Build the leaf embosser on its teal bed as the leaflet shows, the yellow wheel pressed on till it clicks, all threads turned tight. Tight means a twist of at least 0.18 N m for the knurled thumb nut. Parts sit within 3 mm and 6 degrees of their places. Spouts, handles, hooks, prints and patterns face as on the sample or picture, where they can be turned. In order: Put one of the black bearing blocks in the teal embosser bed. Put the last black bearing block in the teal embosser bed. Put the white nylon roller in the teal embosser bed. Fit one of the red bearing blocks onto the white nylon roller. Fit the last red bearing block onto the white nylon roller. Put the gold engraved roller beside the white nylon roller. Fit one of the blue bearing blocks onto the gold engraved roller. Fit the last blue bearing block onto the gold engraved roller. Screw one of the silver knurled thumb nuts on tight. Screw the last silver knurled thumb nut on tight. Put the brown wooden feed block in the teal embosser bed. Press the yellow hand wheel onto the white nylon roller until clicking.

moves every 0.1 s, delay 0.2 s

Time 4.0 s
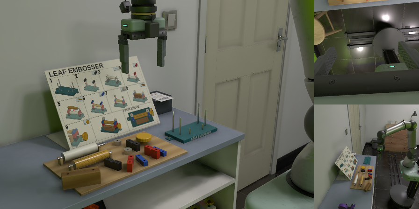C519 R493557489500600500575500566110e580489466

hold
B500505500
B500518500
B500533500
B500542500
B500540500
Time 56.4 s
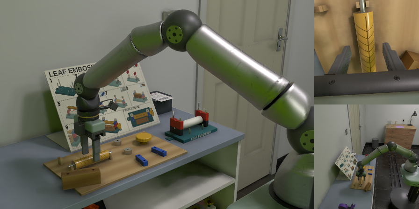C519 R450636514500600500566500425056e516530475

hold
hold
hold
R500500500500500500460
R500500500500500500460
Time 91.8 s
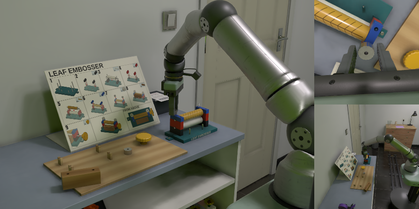C519 R517621581500600500480500402036e543525503

R500500500500446500500
R500500499500446500500
R500500500499446500500
R500500500499446500500
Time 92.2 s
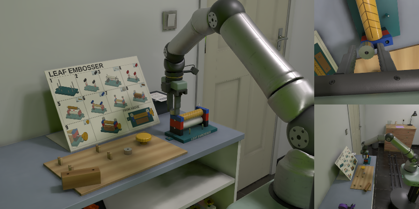C519 R517620581500600500560500420036e549524506

R500501500500447500500
R500500500500446500500
R500500500500446500500e517501509
R500500500500446500500
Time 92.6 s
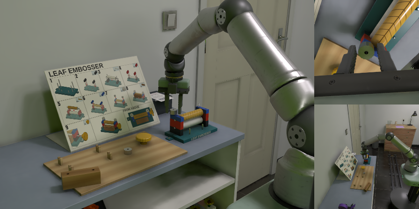C519 R517621581500600500600500501036e556523509

R500500500500446500500
R500500500500446500500
R500500500500446500500
R500500500500446500500
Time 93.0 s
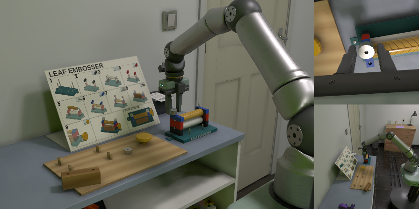C519 R517620581500600500574500567036e562524512

R500500500500447500500
R500500500500446500500
R500501500500446500500
R500501500500447500500
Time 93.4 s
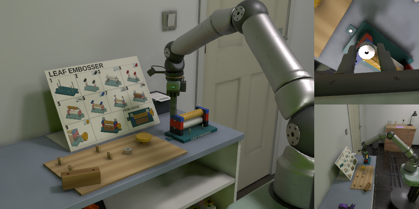C519 R517620581500600500500500600036e567525515

R500500500500446500500
R500500500500446500500
R500500500500448500500
R500500500500455500500
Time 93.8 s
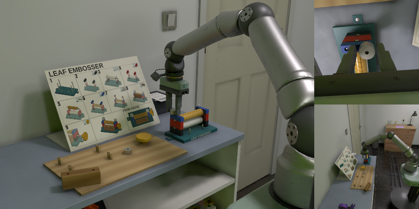C519 R517620581500600500426500567036e573528518

R500500500500466500500
R500500500500481500500
hold
hold
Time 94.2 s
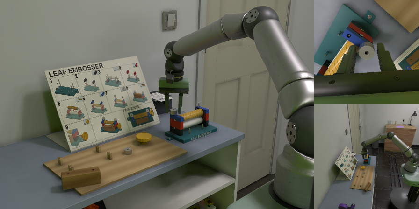C519 R517621581500600500400500503036e577530521

hold
R500500500500514500464e500499500
R500500500500529500500
R500501500500541500500
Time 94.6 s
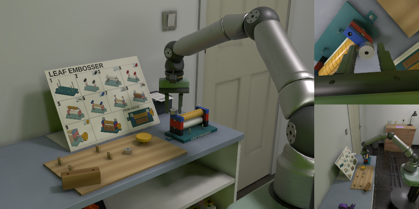C519 R517620581500600500400500500036e577530521

R500501500500550500500
R500501500500554500500
R500501500500554500500
R500501500500554500500
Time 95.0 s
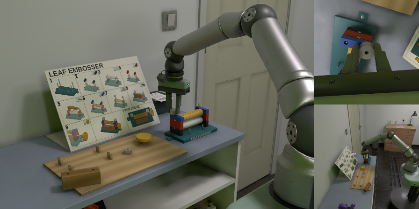C519 R517620581500600500424500565026e572527518

R500501500500554500500
R501501500500554500500
R501501500500554500500
R501501500500554500500
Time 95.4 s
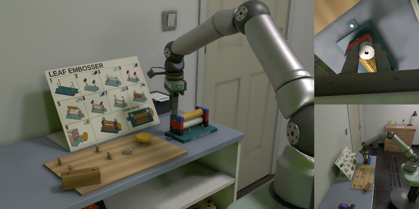C519 R517620581500600500497500600026e566525515

R500501500500554500500e490498494
R500501499500554500500
R500501499500554500500
R500501499500554500500
